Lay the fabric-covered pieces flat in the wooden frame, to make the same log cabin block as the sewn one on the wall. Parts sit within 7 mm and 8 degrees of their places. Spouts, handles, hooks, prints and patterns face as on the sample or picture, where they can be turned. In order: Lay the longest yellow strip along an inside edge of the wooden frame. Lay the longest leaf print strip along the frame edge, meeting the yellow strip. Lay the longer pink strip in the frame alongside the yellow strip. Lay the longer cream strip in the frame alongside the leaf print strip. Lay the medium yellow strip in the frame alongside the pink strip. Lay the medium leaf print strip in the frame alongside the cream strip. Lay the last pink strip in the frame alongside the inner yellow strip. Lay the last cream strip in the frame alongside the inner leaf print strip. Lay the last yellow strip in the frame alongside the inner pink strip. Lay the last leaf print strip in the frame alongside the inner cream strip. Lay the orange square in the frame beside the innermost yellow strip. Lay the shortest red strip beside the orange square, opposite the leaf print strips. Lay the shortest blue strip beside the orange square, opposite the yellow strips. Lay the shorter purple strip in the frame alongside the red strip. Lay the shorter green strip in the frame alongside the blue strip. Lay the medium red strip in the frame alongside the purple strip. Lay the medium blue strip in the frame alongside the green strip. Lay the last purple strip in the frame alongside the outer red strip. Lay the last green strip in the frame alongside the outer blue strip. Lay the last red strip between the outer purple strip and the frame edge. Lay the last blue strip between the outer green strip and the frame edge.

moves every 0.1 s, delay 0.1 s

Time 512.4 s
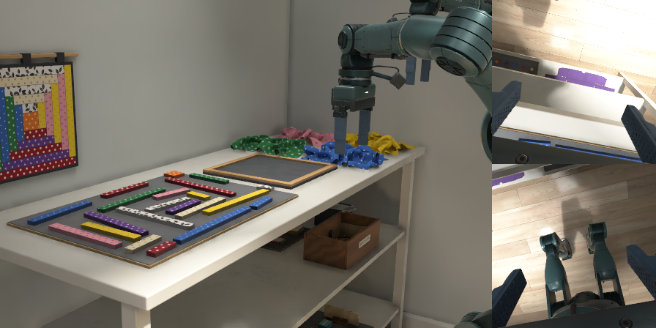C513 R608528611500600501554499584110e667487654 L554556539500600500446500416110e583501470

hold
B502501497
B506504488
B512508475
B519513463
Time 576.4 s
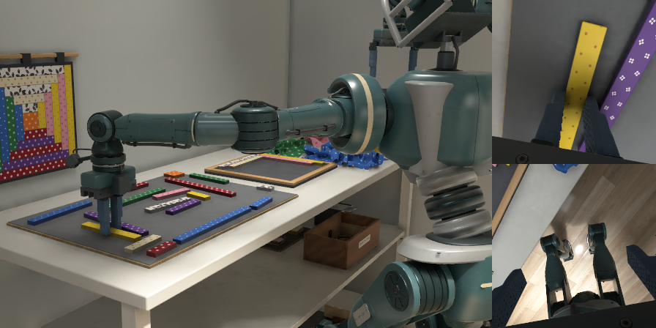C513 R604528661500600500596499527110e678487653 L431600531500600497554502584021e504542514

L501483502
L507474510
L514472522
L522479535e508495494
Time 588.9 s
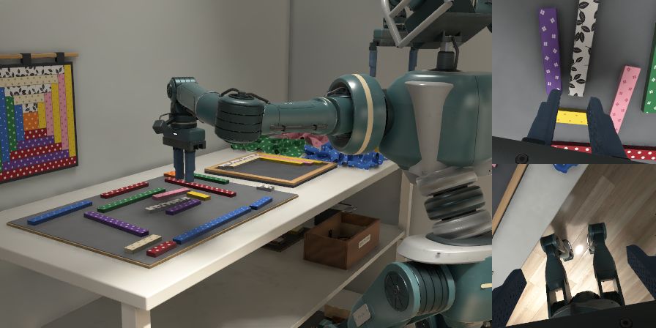C513 R604527660500600500596499527110e678487653 L461587586500600499430501572030e498538521

L488500487
hold
L500500500500500500500
hold
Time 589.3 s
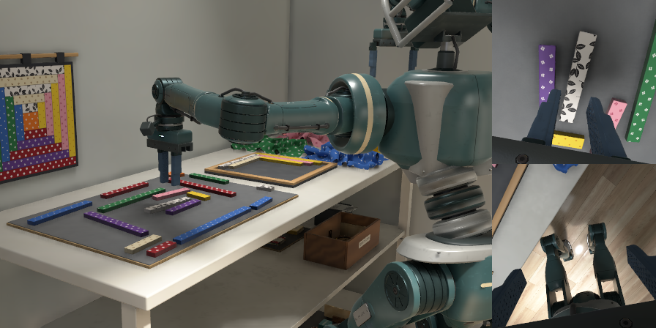C513 R604528661500600500596499527110e678486653 L455587580500600498425501566030e499538519

L500501501
L500504501
L499508500
L499514500501500500500
L498519500501500499500
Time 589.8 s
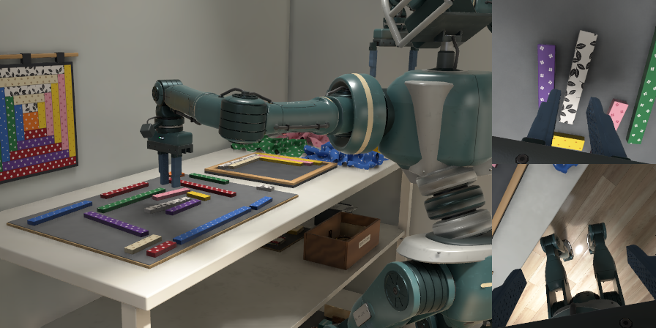C513 R604528661500600500596499527110e678486653 L455589580500600498425501566030e499538519

L498522500
L498522500
L499517500
L500511500
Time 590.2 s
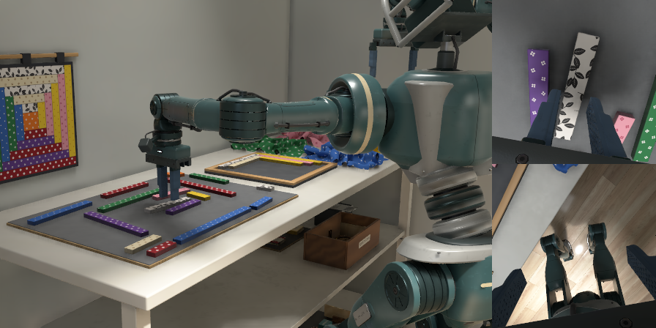C513 R604528661500600500596499527110e678486653 L455597580501600499425501566030e499538519

L500505500
L500502500501500500500
L500500500
L500499500500500500487
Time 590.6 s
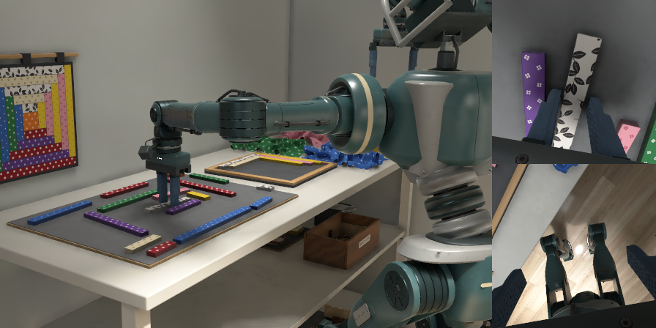C513 R604528661500600500596499527110e678486653 L455600580501600499425501566030e499538520

hold
L500500500
hold
hold
L500500500500500500495
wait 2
L500492500e500503500
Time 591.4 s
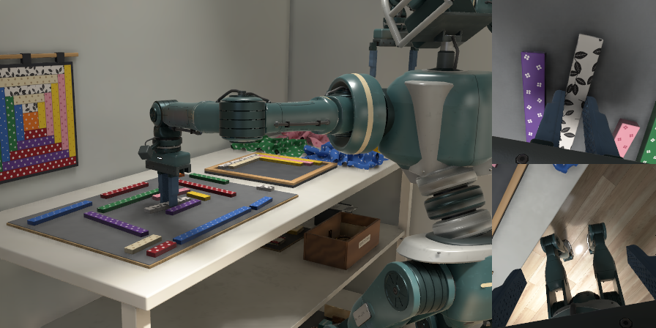C513 R604528661500600500596499527110e678486654 L455600580501600499425501566021e499538519

L501483502e500503500
L506474512
L513472526500499500500
L519480540
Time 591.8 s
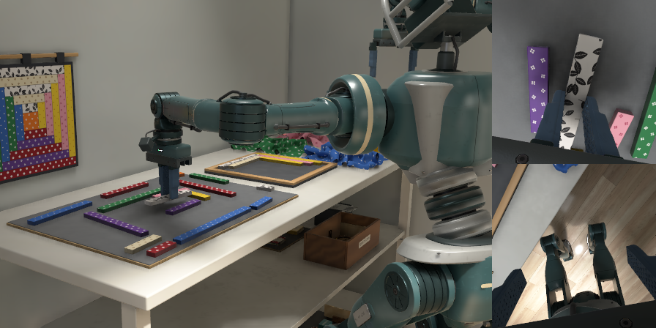C513 R604527660501600500596499527110e678487653 L455594582500600500425501566021e498539520

L523490549500498500500
L525497553500498500500
L525500553500498500500
L525501553500498499500
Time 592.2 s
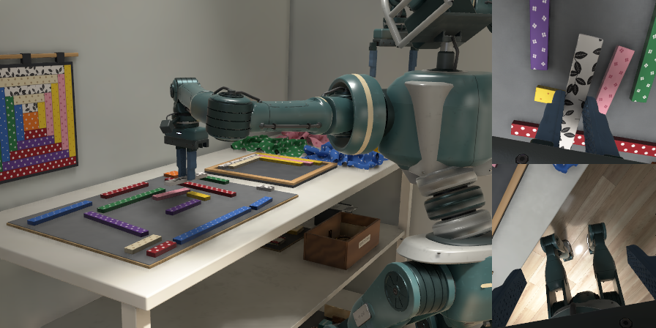C513 R604528661501600500596499527110e678487653 L465588600500600499423500564021e491538530

L525500554
L525500554500498500500
L525500554
L525500553501498500500
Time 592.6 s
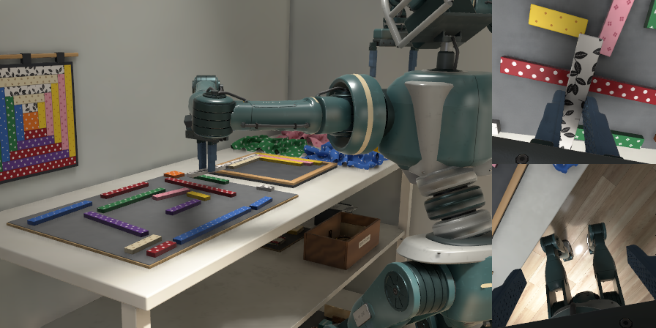C513 R604528660501600500596499527110e678487653 L476588622500600499422501562021e483541548

L525500553501498500500e490506552
L525500553500498500500e494504555
L525500554500498500500e498503557
L524500554e502503555
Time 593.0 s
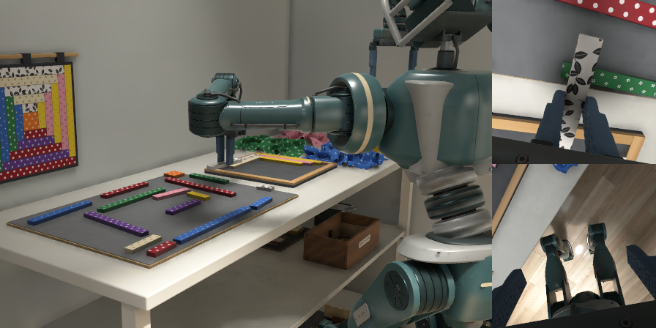C513 R604527660500600500596499527110e678486654 L489588647500600499420501559021e480544576

L525500554501498500500e507503556
L525500553e511501556
L525500553500498500500
L524500553500498501500
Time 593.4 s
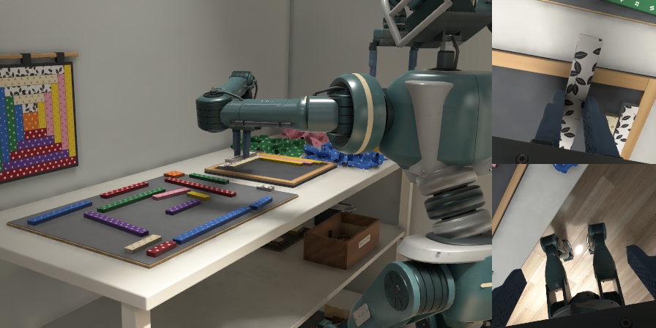C513 R604528660501600500596499527110e678487653 L500588669500600499418501558021e485544599

L525500554501498501500
L525500553501498500500
L523500550
L518500542501499500500
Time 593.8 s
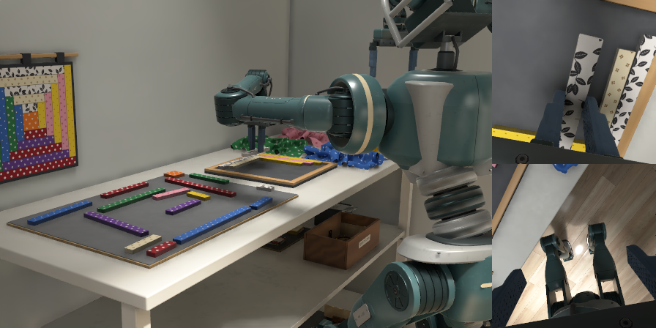C513 R604527661501600500596499527110e678487653 L510588687499600499417500555021e494544615

L513500530501499501500
L507500516
hold
hold
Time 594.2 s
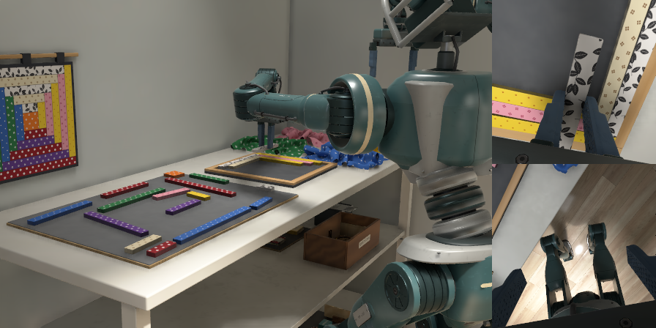C513 R604528661500600500596499527110e678487653 L517588700499600499416500554021e504543627

hold
hold
L496503498
L492505495
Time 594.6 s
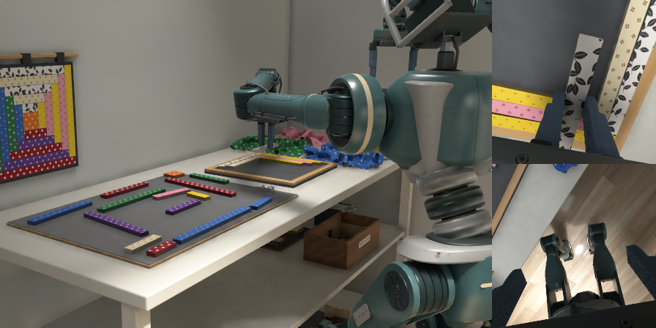C513 R604528661500600500596499527110e678487653 L517588701499600499416499554021e504543627

L487509492500499499500
L483512489
L480513487
L481513487
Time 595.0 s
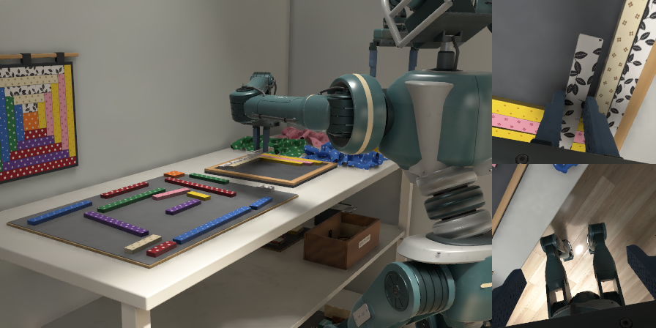C513 R604528661500600500596499527110e678487653 L510593697500600499415500553021e499546622

L486511491
L492509495
L497507498
L499506500
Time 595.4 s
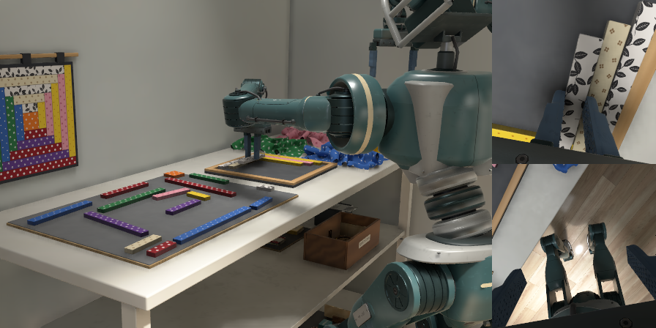C513 R604528661500600500596499527110e678487653 L505596694500600499415500553021e497547620

L500505504
L501503506500499500500
L500501506
L499500504
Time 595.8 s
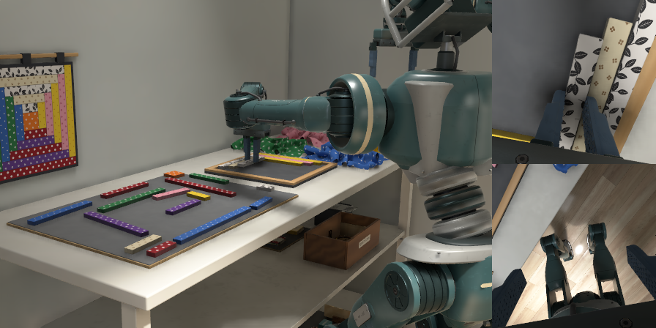C513 R604528661500600500596499527110e678487653 L505599695500600499415500553021e498548621

hold
L500500501500500500510
L500500501500500500505
hold
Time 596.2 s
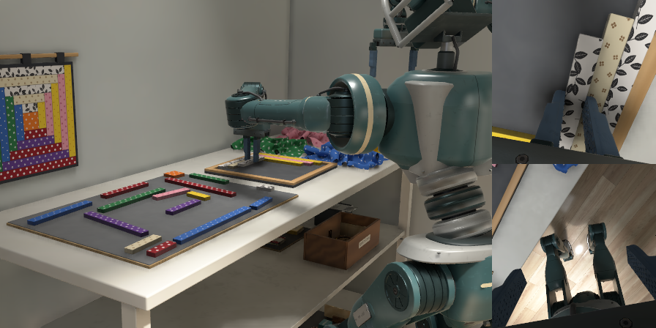C513 R604527660500600500596499527110e678487653 L505599696500600499415500553023e499548622

hold
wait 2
L500492500500500500504
L498484498
L492476489500502500500
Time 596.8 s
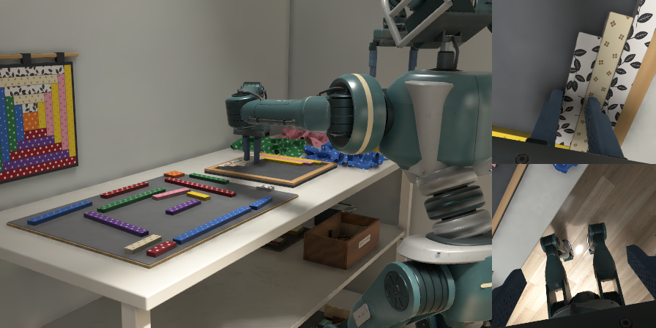C513 R604528661500600500596499527110e678487653 L505597696500600499415500553030e498546622

L484475477500504500500
L476481465500505500500
L471491457500506500500
L468498453500507500500
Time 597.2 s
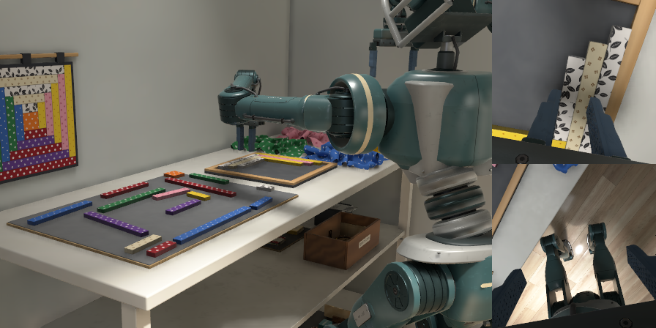C513 R604528661500600500596499527110e678487653 L499588688500600499418500557030e493544614

L467500453500507500500
L467500453499507500500
L468500453499507500500
L468500453500507500500
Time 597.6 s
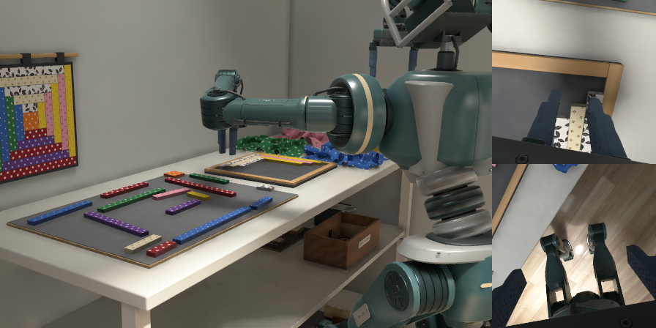C513 R604528661500600500596500527110e678487653 L485588669500600499424500565030e483544595

L468500453500507500500
L467500454499507500500
L467500454499507500500
L468500453500507500500
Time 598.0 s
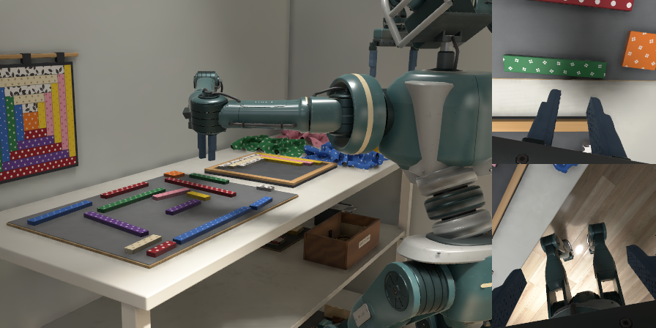C513 R604528661500600500596500527110e678487653 L469588648500600499432501573030e479544572

L468500453500507500500
L468500455500507500500
L470500458500506500500
L476500465500505501500
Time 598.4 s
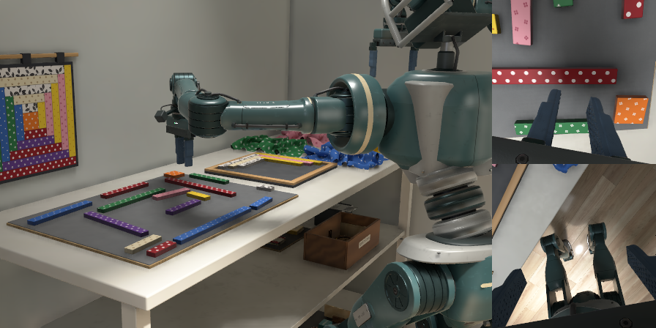C513 R604528660500600500596500527110e678487653 L457588631500600499439501579030e480543561

L482500474499504501500
L490500486
hold
L500500500500500500500
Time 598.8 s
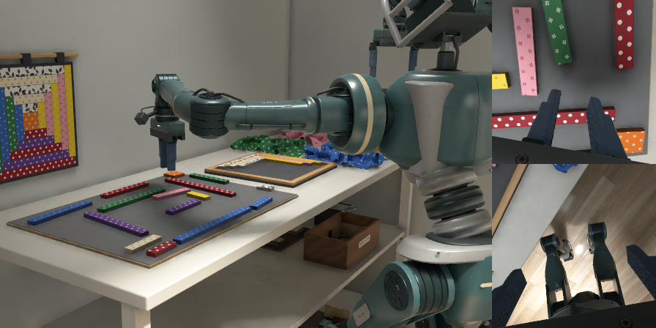C513 R604528660500600500596499527110e678487653 L448588620500600499443501582030e481542553

hold
B500499501
B503495508
B509488521
B515480536
